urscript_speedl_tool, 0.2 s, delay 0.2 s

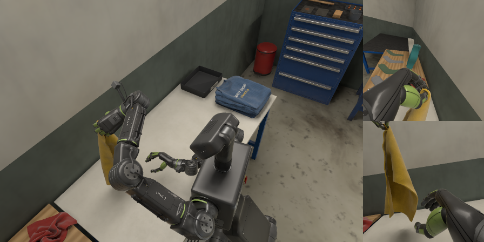R -227 1111 734, -87 47 -16, -41 -50 76, 44, tips 15 18 124, 21 76 125, 4 77 125, -13 77 122, -28 79 109. L -388 746 706, -65 64 41, 53 0 85, 0, tips 16 -43 122, 21 -57 125, 4 -55 124, -13 -53 121, -28 -55 109. Base. Camera 1294, -4 73 69, 100 6 0

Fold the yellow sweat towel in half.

speedl(in_tool([0.043, -0.026, 0.049, -0.30, 0.23, 0.52]), a=5) # right
rq_move(142) # right
set_thumb([0.000, 0.000, 0.000]) # right
set_index([0.000, 0.000, 0.000]) # right
set_middle([0.000, 0.000, 0.000]) # right
set_ring([0.000, 0.000, 0.000]) # right
set_little([0.000, 0.000, 0.000]) # right
speedl(in_tool([0.000, -0.002, 0.000, 0.00, 0.00, 0.00]), a=5) # left
rq_move(254) # left
set_thumb([0.000, 0.000, 0.000]) # left
set_index([0.000, 0.000, 0.000]) # left
set_middle([0.000, 0.000, 0.000]) # left
set_ring([0.000, 0.000, 0.000]) # left
set_little([0.000, 0.000, 0.000]) # left
set_base([0.000, 0.000, 0.00])
